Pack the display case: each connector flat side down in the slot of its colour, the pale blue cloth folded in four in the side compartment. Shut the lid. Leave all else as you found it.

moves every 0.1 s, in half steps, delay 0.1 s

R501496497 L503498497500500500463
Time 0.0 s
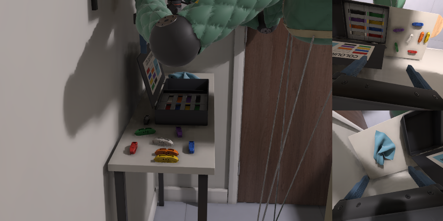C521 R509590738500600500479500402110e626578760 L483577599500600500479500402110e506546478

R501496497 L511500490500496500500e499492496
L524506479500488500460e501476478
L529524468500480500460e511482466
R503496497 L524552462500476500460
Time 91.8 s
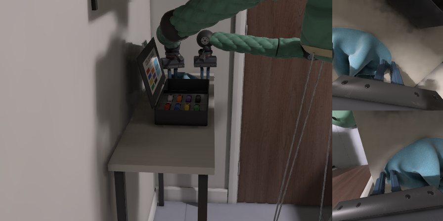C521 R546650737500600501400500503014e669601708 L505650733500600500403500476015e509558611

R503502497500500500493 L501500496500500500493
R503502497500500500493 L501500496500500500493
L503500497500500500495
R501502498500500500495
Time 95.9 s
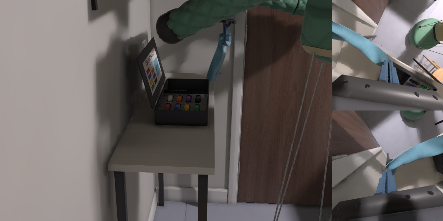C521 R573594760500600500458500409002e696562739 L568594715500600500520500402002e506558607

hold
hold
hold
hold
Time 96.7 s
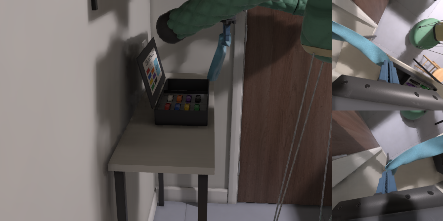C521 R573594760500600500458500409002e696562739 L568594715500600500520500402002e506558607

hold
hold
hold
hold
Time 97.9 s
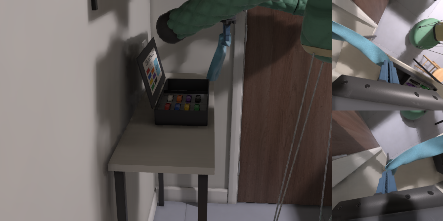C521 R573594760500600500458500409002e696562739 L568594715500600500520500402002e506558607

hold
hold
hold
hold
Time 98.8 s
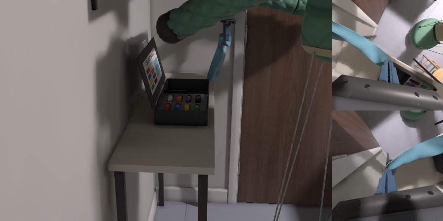C521 R573594760500600500458500409002e696562739 L568594715500600500520500402002e506558607

hold
hold
hold
R504496498 L504498495
R523498498 L523500491e504486514
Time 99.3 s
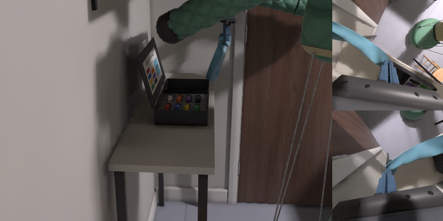C521 R573594760500600500458500409002e696562739 L568594715500600500520500402002e506558607

R541508498 L542508488e502476520
R543540499 L542538488e508496515
R525576498 L523574491
R493596499 L494596495
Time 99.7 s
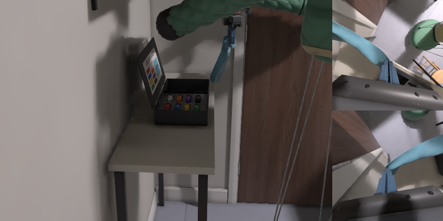C521 R580599760500600500459500409002e703561738 L575599713500600500520500402002e505556608

R462592502 L463594500
R429572503 L429574503
R411550504 L410550505
R400530505 L400530505
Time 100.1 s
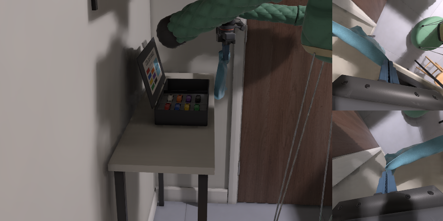C521 R570617762500600500459500409002e696569735 L565617714500600500520500402002e505562604

R398518506 L397520505e487498481
R397512505 L400514507
R400510507 L403514507
R403510507 L404512509
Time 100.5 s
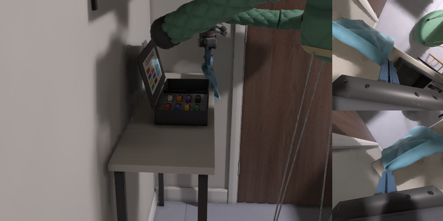C521 R550623764500600500458500409002e676573733 L545622717501600500520500402002e501561598

R405508507 L405510507
R410508505 L410510505
R415506505 L414508503
R431502502 L432506503
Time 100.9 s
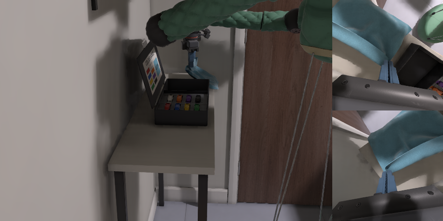C521 R531626766500600500458500409002e655573730 L525626719501600500520500402002e498558595

R449500502 L452502501
R476498501 L477498499
L493496499
hold
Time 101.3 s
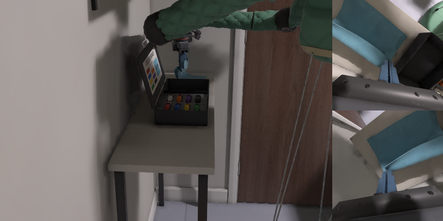C521 R521627767500600500458500409002e643571727 L516626720500600500520500402002e496557595

hold
R498496496
hold
hold
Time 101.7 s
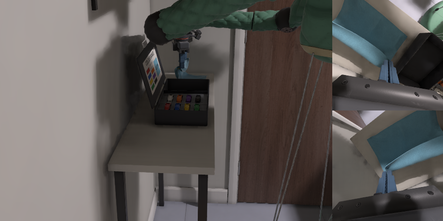C521 R521627767500600500459500409002e643571727 L516626720500600500520500402002e496557595

hold
Le515514513
Le525534511
Le535554508
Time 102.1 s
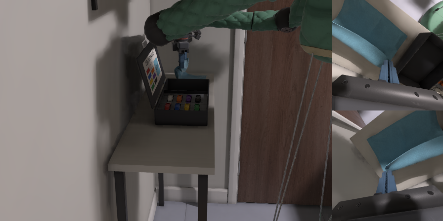C521 R521627767500600500458500409002e643571727 L516626720500600500520500402002e496557595

Le542560509
Le546562510
Le548558511
Le549556513
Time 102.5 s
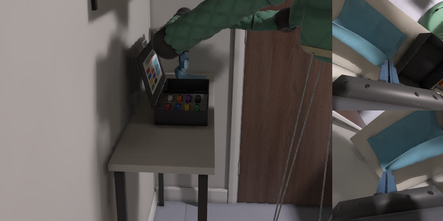C521 R522626767500600500458500409002e643571727 L516626720501600500520500402002e503569593

Le550550515
hold
hold
hold
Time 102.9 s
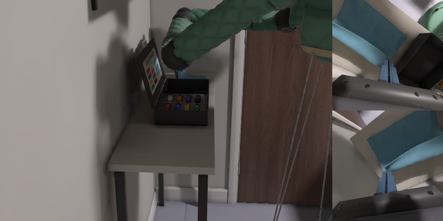C521 R522627767500600500458500409002e643571727 L516627720500600500520500402002e510579593

hold
R525500495500502500500 L518500491500502500500e515508510
R550506493500506500500 L537506487500506500500
R575518492500508500500e556516508 L558518483500508500500
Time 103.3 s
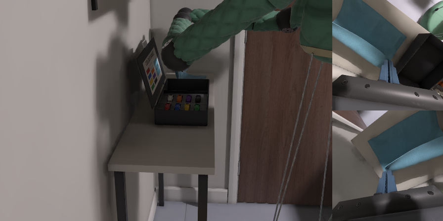C521 R523627767500600500458500409002e645571728 L517627720500600500519500402002e510579593

R584530490500510500500 L567530483500510500500
R577544489500508500500 L565544484500508500500
R561554489 L553554487
R543556489498502499500 L539556491501502498500
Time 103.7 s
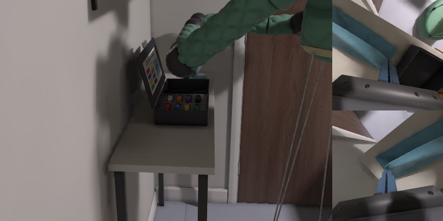C521 R539633765499600501452500412002e661576729 L530633716500600500513500401002e514585590

R530556492 L528556492e530524507
R514548493 L515550494e526520509
R507542495502500501531 L507542495500500500532e521512512
R503522497 L501524496e514504512
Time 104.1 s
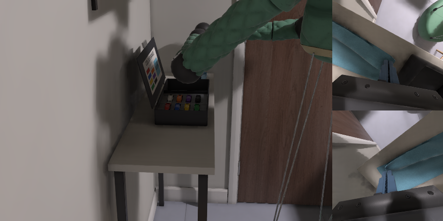C521 R545646764500600500451500413002e667580727 L536646715501600500512500401002e518590589

R503506497
hold
hold
hold
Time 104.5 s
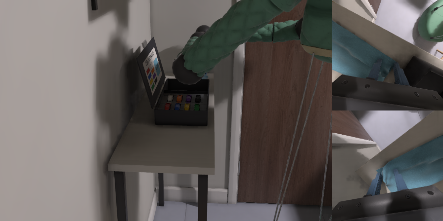C521 R546649764499600500451500413033e667581726 L536649715501600500512500401034e519591589

R500492497 L500492497
R500476497 L500470497
R500454497 L500444497
R494432500500498500500 L501414496
R487424503500494500500 L503402487e484478510
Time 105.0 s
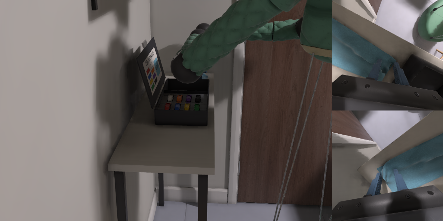C521 R546644764499600500451500413033e668580727 L536643715501600500512500401034e518589589

R479440506500484500500 L506408458501500496500e479490485
R475470508501472498500 L512434424499500492500e477508452
R471490510501468498500 L512466395497500487500e478520427
R468496510500468500500 L515486385499500486500e467512415
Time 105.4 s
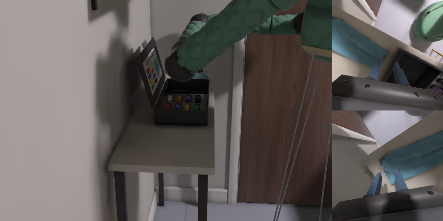C521 R543634765499600500459500409033e664576730 L537628710502600501512500401034e512588583

R475498508500476500500 L517500384497500485500e458498410
R484500507500482500500 L518500382497500485500
R493500502 L519500383496500486500
R497498500500496500500 L519502380496500486500
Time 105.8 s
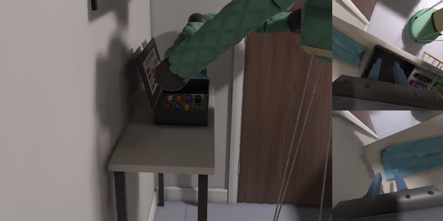C521 R537634768500600500479500402033e659573730 L540624684513599499512498401034e504589563

L516502378497500485500
L513502378497500485500e495514391
L509502380499500486500e498510394
R500496497 L508502379499502486500e496502390
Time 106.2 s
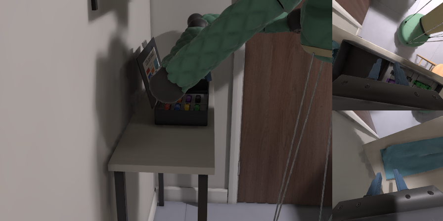C521 R536634768500600500481500402033e658573730 L543625661522598498512495401034e501592541

L501502381497500487500e496492390
L499502379496500489500
L495502384499500492500
L494502383499500492500
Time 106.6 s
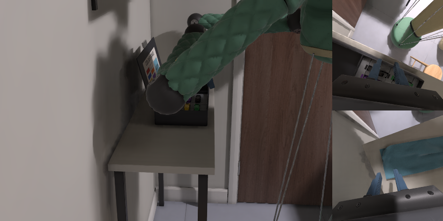C521 R536634768500600500481500402033e658573730 L543625636530595497511493401034e500591516

L488500383498500493500
L487500382498500493500
L484502385500500494500
L483502384498500493500
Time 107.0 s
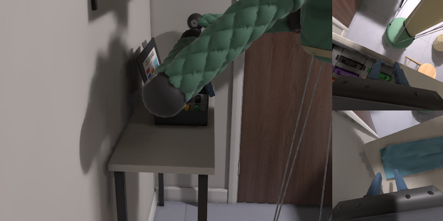C521 R536634768500600500481500402033e658573730 L540626613534594497511492401034e499582490

L483502384498500493500
L486500389498500493500
L486500389500500494500
L486500395500502494500
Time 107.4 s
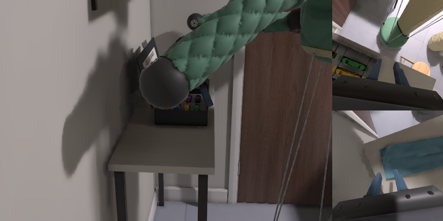C521 R536634768500600500481500402033e658573730 L536627589539592496511491401034e500566466

L490500416500500494500
L492500438498500496500
L499498467
hold
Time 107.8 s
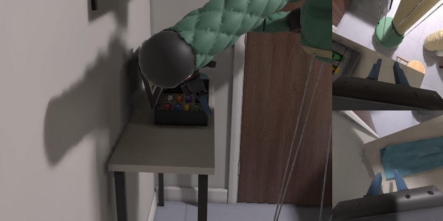C521 R536634768500600500481500402033e657573730 L533627571542591496510491401034e501549451

hold
hold
hold
hold
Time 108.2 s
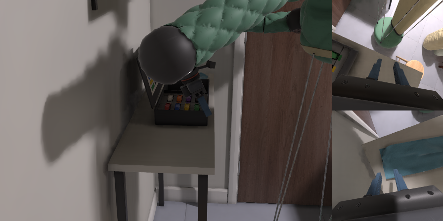C521 R536634768500600500481500402033e657573730 L533627570542590495510490401034e501548450

R506496500
R507496501 L506498500
hold
L504498501
hold
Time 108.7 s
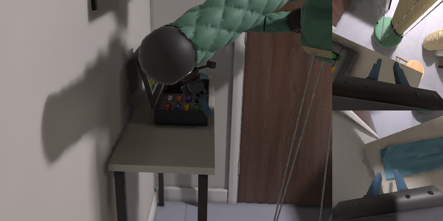C521 R537634768500600500481500402033e658573730 L533627570542590495510490401034e501548450

hold
R505516504
R506534505
R508546506
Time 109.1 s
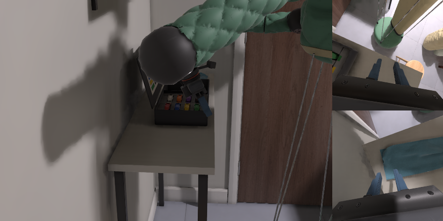C521 R537636769500600500481500402033e658573730 L533627570542590495510490401034e501548450

R508544506
R507540504
R507538501
R503530500
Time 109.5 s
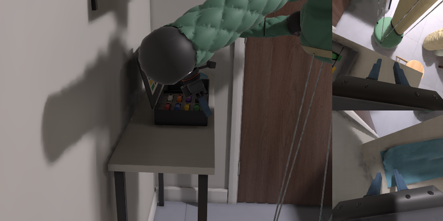C521 R538646769500600500481500402033e657576728 L533627570542590495510490401034e501548450

R503526500
R503514500
R503504500
hold
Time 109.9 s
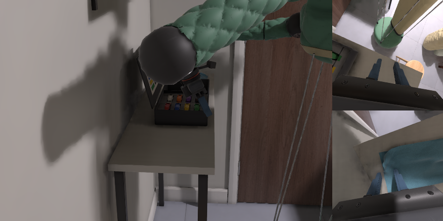C521 R538650769500600500481500402033e656578727 L533627570542590495510490401034e501548450

R503502500500500500467
hold
hold
hold
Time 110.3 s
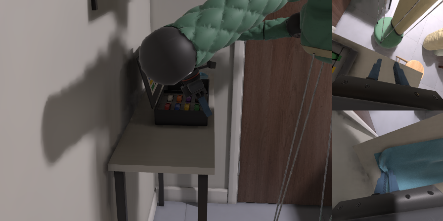C521 R537650769500600500481500402003e656578726 L533627570542590495510490401034e501548450

R503498500
R502478494502506501500e492492504
R502452486502514501500
R501416474500520500500
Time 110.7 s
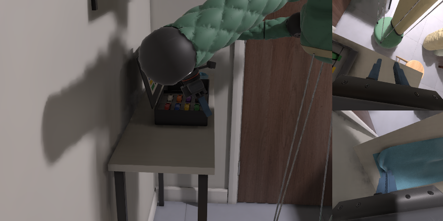C521 R537648769500600501478500402002e657578727 L533627570542590495510490401034e501548450

R501398467497524500500
R501390467500526500500
R500394466500526500500
R499402467498530499500
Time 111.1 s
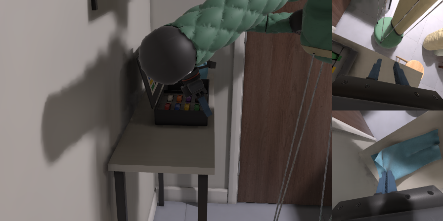C521 R537627762499600501462501408002e660575730 L533627570542590495510490401034e501548450

R500408469497538500500e485486506
R501408467498540499500
R501398464500540500500
R501394462500540500500e480472512
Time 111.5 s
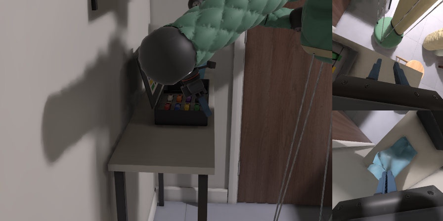C521 R536608755500600500439500420002e660572731 L533627570542590495510490401034e501548450

R501394462500542500500e486440532
R502398460498540499500e490416544
R500402456497540500500e491406545
R501420443499538502500e491408539
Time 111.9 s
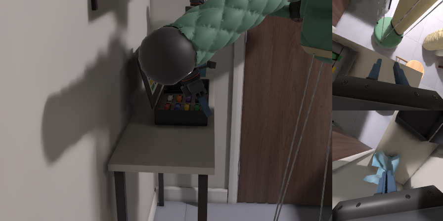C521 R536587747500600501419501441002e659561737 L533627570542590495510490401034e501548450

R499438429499536502500e487432525
R499462413497534500500e481456513
R497480407497530500500e475474505
R499492405500526500500e470496496
